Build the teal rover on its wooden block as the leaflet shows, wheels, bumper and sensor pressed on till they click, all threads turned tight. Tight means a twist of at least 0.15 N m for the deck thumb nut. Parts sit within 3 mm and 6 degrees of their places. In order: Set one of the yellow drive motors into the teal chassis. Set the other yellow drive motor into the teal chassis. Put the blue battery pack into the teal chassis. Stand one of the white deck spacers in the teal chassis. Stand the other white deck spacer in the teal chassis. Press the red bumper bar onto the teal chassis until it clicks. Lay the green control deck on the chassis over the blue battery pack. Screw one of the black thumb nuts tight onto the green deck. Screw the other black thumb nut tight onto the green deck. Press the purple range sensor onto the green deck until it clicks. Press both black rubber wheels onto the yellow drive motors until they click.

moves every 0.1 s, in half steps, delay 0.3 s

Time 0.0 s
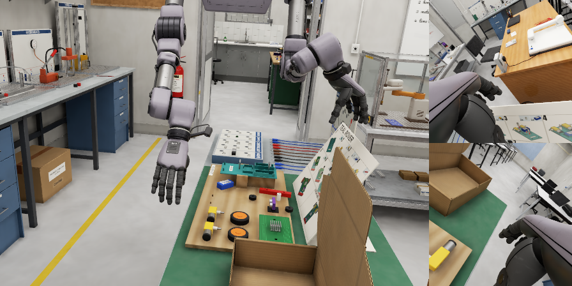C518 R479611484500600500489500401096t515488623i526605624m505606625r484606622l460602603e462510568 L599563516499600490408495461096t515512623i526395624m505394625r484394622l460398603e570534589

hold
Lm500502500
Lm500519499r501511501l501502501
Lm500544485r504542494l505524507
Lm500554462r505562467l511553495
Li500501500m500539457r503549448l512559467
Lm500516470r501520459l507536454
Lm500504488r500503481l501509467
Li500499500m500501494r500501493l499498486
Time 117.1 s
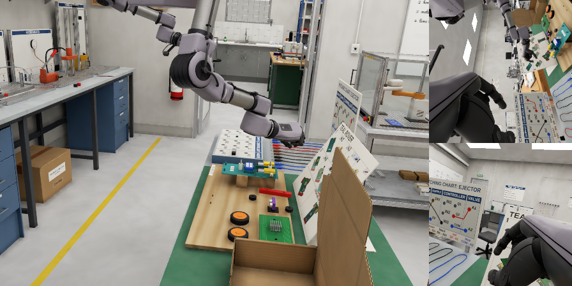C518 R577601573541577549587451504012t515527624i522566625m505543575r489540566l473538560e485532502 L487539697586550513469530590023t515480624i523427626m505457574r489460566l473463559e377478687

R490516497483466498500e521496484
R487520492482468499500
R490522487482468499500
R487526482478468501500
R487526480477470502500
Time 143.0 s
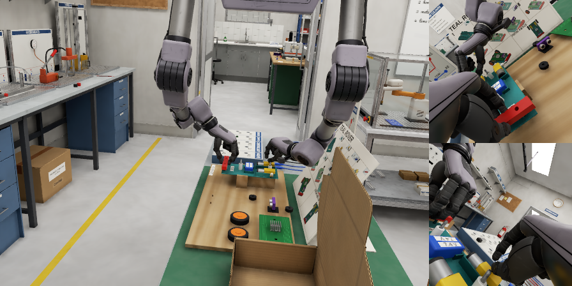C518 R557620583475579556467438572000t515540624i521556625m505543574r489540566l473538559e585533492 L515623577506600499401506512012t514466624i522440625m505440625r488457555l472460550e470538519

L500510500
Rt499492502
hold
Rt499491502
L499502498
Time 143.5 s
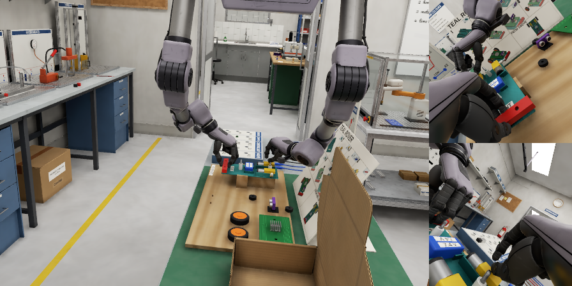C518 R557620583475579556467438572000t515539624i521556625m505543574r489540566l473538559e585533492 L515626577506600500401506512012t515467624i522440625m505440625r488457555l472460550e471538520

L499506498
Rt499491502 L500512500
L500516500
Rt499490502 L499518498498500501500
L500520497
L500524497t504466484i499517493m500516492
L499522498500500500500
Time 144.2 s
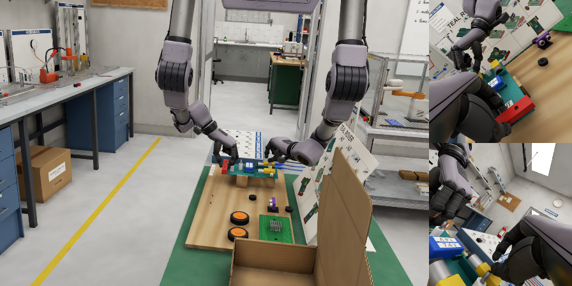C518 R557620583475579556467438572000t515539624i521556625m505543574r489540566l473538559e585532492 L515627577507600499401507511011t515467624i522440625m505440624r488457555l472460550e471538521

Rt499488502
Rt499487503 L500516497
Rt498486503 L500510497
Rt498486503 L500504497
L499504498
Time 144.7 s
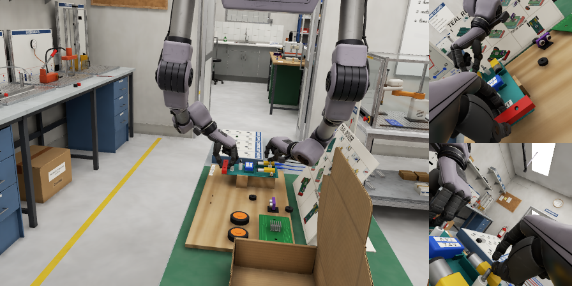C518 R557620583475579556468438572000t515540623i521556625m505543574r489540566l473538559e585532492 L515628577507600499401507511011t515467624i522440625m505441624r488457555l472460550e471538521

Rt499487503 L499504498
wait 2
Rt498488502
hold
L499502498
L499498498
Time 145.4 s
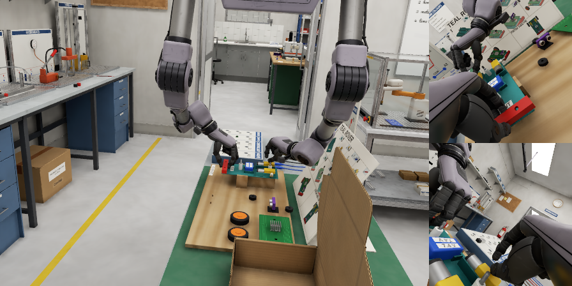C518 R557620583475579557468438572000t515537624i521556625m505543574r489540566l473538559e585532492 L515627577506600499401506511012t514467624i522440625m505440625r488457555l472460550e471538520

L499496498
L500494500
L500494500
hold
Rt498487502
hold
Rt498488502
